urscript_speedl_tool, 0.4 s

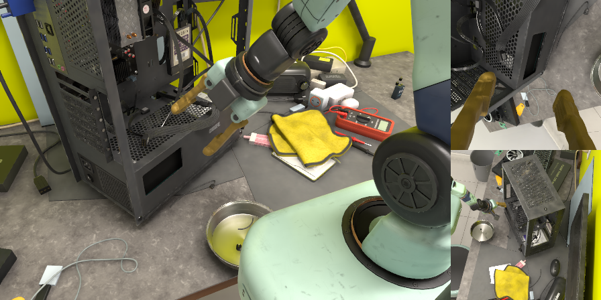R -35 332 444, -58 80 16, 63 57 -53, 70. Camera 564, 2 65 76, 100 -3 0

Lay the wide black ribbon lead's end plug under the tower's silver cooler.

halt
